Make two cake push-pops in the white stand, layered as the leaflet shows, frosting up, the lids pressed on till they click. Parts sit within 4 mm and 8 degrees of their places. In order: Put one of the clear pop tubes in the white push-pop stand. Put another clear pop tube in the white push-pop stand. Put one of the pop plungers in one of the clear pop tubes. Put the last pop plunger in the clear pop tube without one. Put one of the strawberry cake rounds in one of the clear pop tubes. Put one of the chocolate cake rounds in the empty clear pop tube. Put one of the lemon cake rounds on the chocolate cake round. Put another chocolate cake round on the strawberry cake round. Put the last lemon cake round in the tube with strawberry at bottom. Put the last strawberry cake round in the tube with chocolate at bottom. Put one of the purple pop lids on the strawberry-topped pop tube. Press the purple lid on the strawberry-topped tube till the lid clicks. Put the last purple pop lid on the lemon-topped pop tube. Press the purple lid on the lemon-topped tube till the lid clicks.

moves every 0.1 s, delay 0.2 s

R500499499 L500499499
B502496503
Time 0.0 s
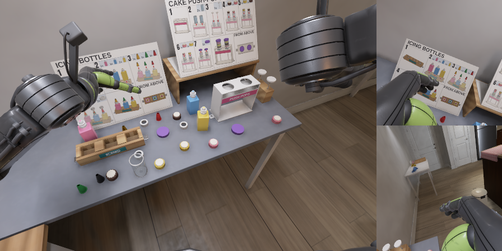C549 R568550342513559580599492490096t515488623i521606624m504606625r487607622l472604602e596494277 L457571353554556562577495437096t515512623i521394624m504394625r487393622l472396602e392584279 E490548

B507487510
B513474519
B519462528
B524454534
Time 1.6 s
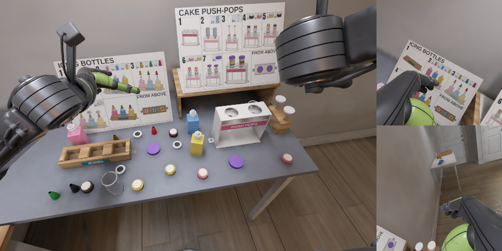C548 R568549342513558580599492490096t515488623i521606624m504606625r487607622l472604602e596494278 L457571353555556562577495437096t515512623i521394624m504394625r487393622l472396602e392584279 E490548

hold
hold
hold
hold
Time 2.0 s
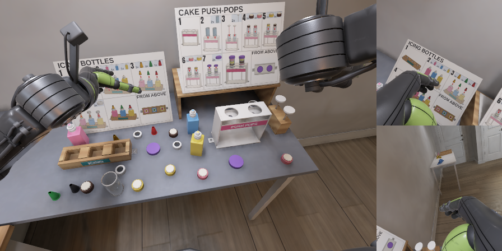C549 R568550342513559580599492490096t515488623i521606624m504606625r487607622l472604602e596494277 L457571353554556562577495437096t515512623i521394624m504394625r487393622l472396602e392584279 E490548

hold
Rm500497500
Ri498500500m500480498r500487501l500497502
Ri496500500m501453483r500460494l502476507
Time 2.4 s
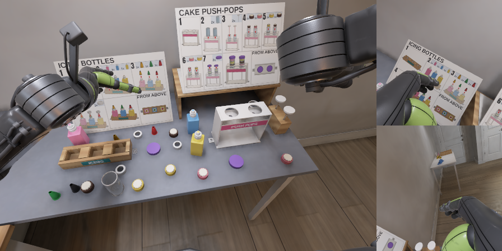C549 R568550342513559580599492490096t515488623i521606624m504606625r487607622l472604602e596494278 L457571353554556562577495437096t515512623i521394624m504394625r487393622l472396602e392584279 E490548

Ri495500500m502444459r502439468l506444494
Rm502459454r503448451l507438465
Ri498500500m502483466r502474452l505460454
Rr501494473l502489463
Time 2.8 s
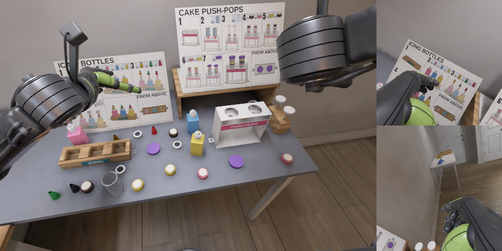C549 R568550342513559580599492490073t515488623i516605624m505547589r489546594l477550597e596494277 L457571353554556562577495437096t515512623i521394624m504394625r487393622l472396602e392584279 E490548

Rr500500490l500500487
Rl501500497
Rr500500499l501500498
R500501498499500502500l501500498
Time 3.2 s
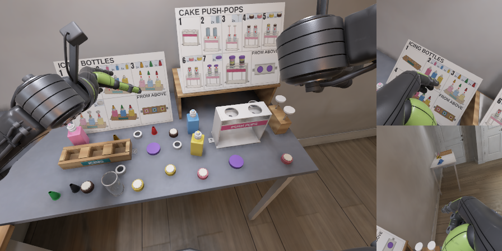C549 R568550342513559580599492490072t515488623i516605624m507543575r490540567l479538562e596494277 L457571353554556562577495437096t515512623i521394624m504394625r487393622l472396602e392584279 E490548

R500504498498501504500
R501507498498501507500l500501499e504501497
R500510497497501510500e505501494
R499513496496501513500e508503493
R497515495495502516500e510505493
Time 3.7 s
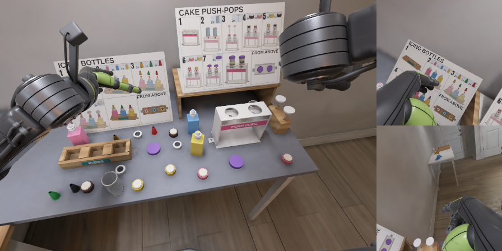C549 R568553341508562578599500489072t515488623i516605624m507543575r490540566l479538560e598495276 L457571353554556562577495437096t515512623i521394624m504394625r487393622l472396602e392584279 E490548

R495516494494503519500e512506492
R492517494494503522500e513507491
R489517494494503525500e515509490
R484516493494503528500e516510489
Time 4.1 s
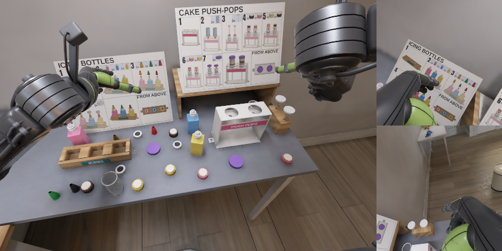C549 R566560340494568573596525485072t515488623i516605624m507543575r490540566l479539560e603497273 L457571353554556562577495437096t515512623i521394624m504394625r487393622l472396602e392584279 E490548

R479513493495504532500e517512488
R474507494496505535500e518514488
R471501496496506538500e518516488
R468493499496507541500e519518488
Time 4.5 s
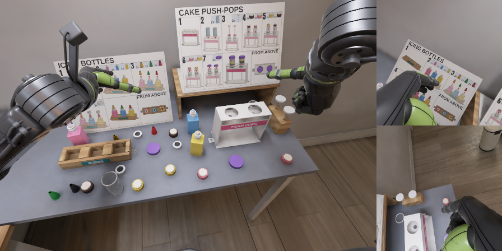C549 R556567337468565569574562476072t515488623i516605624m507543575r490540566l479539560e610502267 L457571353554556562577495437096t515512623i521394624m504394625r487393622l472396602e392584279 E490548

R466484502497509544500e519521489
R468474505498510546500e519524489
R472465509499511548500e519526490
R479455514499513550500e518527492
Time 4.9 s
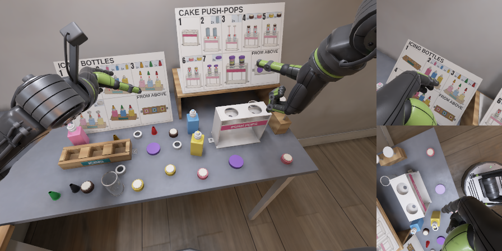C549 R541562338443539572520592466071t515488623i516605624m507543575r490540566l479539560e617510262 L457571353554556562577495437096t515512623i521394624m504394625r487393622l472396602e392584279 E490548

R488447518499514551500e517529493
R500443521499516552500e515532495
R514443525498518553500e514534497
R528446527496519553500e513535499
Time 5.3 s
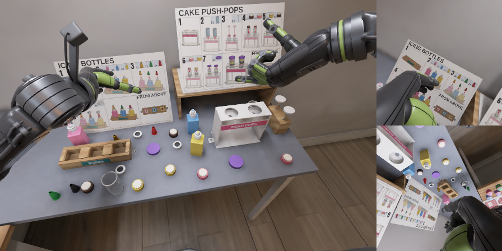C549 R533541345446496584445577469072t515488623i516605624m507543575r490540566l479539560e624522259 L457571353554556562577495437096t515512623i521394624m504394625r487393622l472396602e392584279 E490548

R541453529495520553500
R551464530493521552500e508534504
R559479531491522551500e506534506
R562495530488523549500e504532508
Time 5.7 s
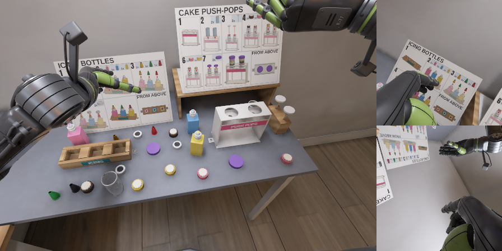C549 R548518359487475596401510489072t515488623i516605624m507543575r490540566l479539560e629536259 L457571353554556562577495437096t515512623i521394624m504394625r487393622l472396602e392584279 E490548

R561511526485522547500e502532511
R557527523482522544500e500532512
R547541519480521541500e497530515
R537553514477520538500e496529517
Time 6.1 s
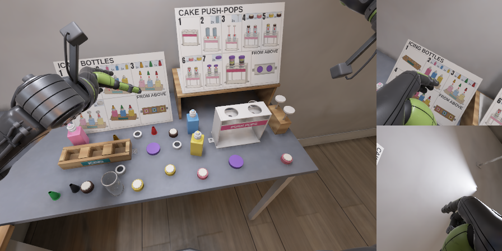C549 R576519372529503596421444525071t515488623i516606624m507543575r490540566l479539560e629549263 L457571353554556562577495437096t515512623i521394624m504394625r487393622l472396602e392584279 E490548

R526560508475519535500e494526518
R515565502474517532500e492523519
R506565496473516530500e492519518
R501563490474517529500e491516518
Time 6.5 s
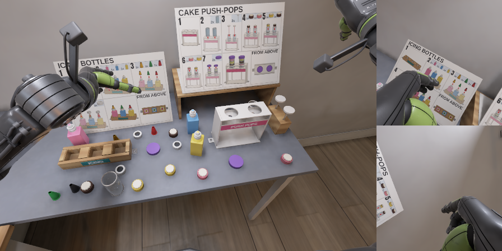C549 R591545378537555575472430565071t515488623i516606624m507543575r490540566l479539560e627560270 L457571353554556562577495437096t515512623i521394624m504394625r487393622l472396602e392584279 E490548

R500557485476521527500e493512515
R502551482479524525500e493507514
R505541481483526521500e495503511
R507533481487526517500e497501507
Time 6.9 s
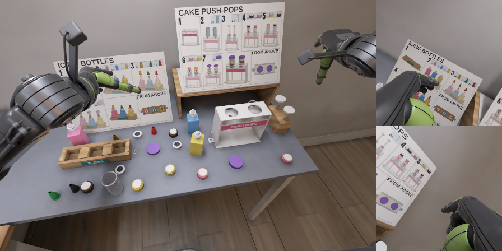C549 R592574372521590538519458589071t515488623i516606624m507543575r490540566l479539560e625565276 L457571353554556562577495437096t515512623i521394624m504394625r487393622l472396602e392584279 E490548

R508527481490525513500e497502506
R508522482491524510500e498501505
R508518483492523507500e497500507
R507514484494521505500e497500506
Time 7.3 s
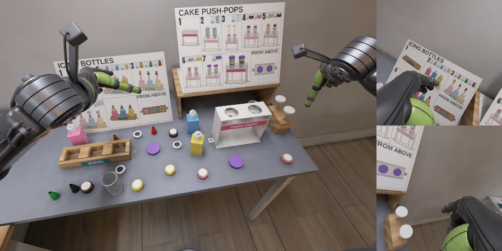C549 R595589364507599515560484579071t515488623i516606624m507543575r490540566l479539560e624565278 L457571353554556562577495437096t515512623i521394624m504394625r487393622l472396602e392584279 E490548

R505512485495518504500e498500504
R505509487496515503500e498500504
R505506489496513501500e499500503
R504505490497511501500
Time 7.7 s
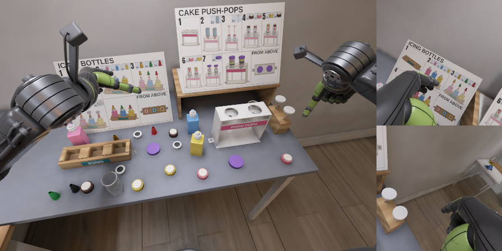C549 R598596357501600504581497558071t515488623i516606624m507543575r490540566l479539560e623564280 L457571353554556562577495437096t515512623i521394624m504394625r487393622l472396602e392584279 E490548

R502503492498508500500
R501502494498505500500
R500500497499503500500
hold
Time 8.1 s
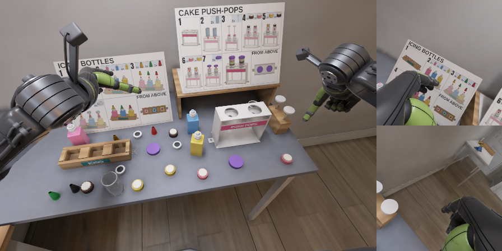C549 R599599354500600500589500546071t515488623i516606624m507543575r490540566l479539560e622565281 L457571353554556562577495437096t515512623i521394624m504394625r487393622l472396602e392584279 E490548

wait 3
R499498498
R498497498
R499497498
hold
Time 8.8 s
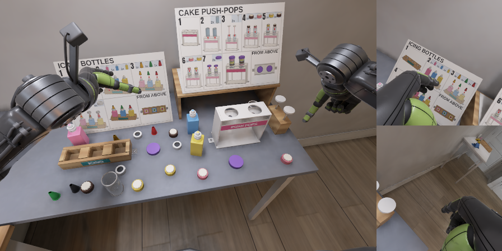C549 R599599353500600500590500544071t515488623i516606624m507543575r490540566l479539560e622565281 L457571353554556562577495437096t515512623i521394624m504394625r487393622l472396602e392584278 E490548

hold
R496501512t500502501i500498501
R494504526500501500500t500512501i500489501
R492507536500502500500e479512530
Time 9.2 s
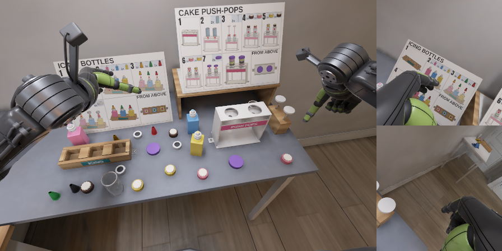C549 R599598354500600500590500544071t515488623i516605624m507543575r490540566l479539560e621566283 L457571353554556562577495437096t515512623i521394624m504394625r487393622l472396602e392584279 E490548

R491508541501502500500t500513501i499486501e475510533
R490508544501502499500i499489500e471509534
R488508544501502499500t500505498i500494500
R484509543501502500500i500496500
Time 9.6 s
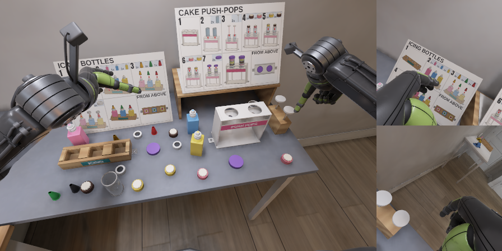C549 R596602371499600499591501542050t515502625i515591625m507543575r490540566l479539560e611570297 L457571353554556562577495437096t515512623i521394624m504394625r487393622l472396602e392584279 E490548

R479512540501502500500t500504500i500498500
R474514534501502499500t500504500i500496500
R470513527501502499500t500514500i501485499m500500497r500501498l500500498
R471512519501502499500t500505500i500495500m500500499r500501500l500500499
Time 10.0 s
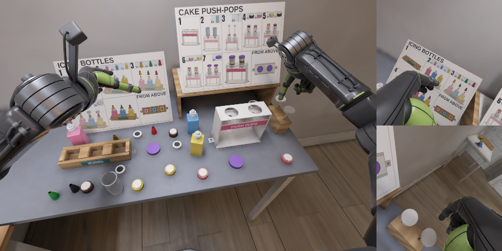C549 R588606389499600499592501539043t515506624i515585625m507543575r490540566l479539560e594572310 L457571353554556562577495437096t515512623i521394624m504394625r487393622l472396602e392584278 E490548

R476510512501502500500t500499500i500503500
R487504505r500500501l500500501
R496500500
Ri500502500
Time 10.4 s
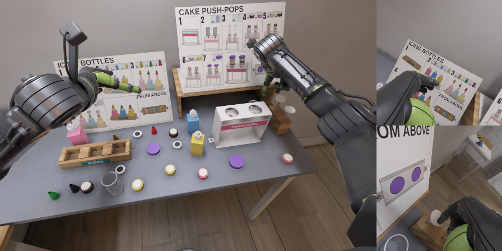C549 R577611397500600499593500537035t515512624i515581625m507543574r490541566l479539559e583573316 L457571353554556562577495437096t515512623i521394624m504394625r487393622l472396602e392584278 E490548

hold
hold
R499499499
R496501501t500501500
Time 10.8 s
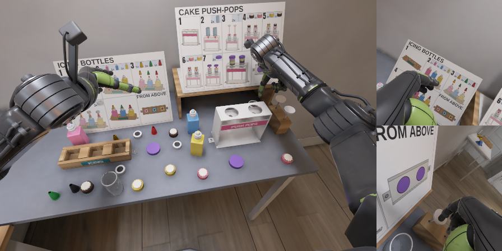C549 R577612397500600500593500537040t515509624i515584625m507543574r490540566l478539560e583573316 L457571353554556562577495437096t515512623i521394624m504394625r487393622l472396602e392584278 E490548

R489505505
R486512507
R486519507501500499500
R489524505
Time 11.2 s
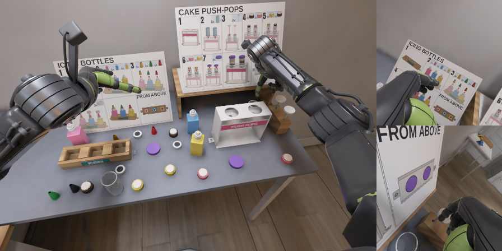C549 R573615400500600500593500537039t515510624i515584625m507543574r490540566l478539560e579573318 L457571353554556562577495437096t515512623i521394624m504394625r487393622l472396602e392584278 E490548

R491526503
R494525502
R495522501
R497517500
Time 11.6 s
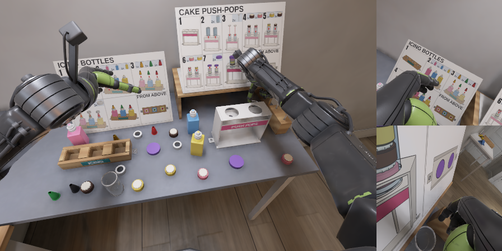C549 R570626402500600500593500537039t515510624i515584625m507543574r490540566l478539560e572577318 L457571353554556562577495437096t515512623i521394624m504394625r487393622l472396602e392584278 E490548

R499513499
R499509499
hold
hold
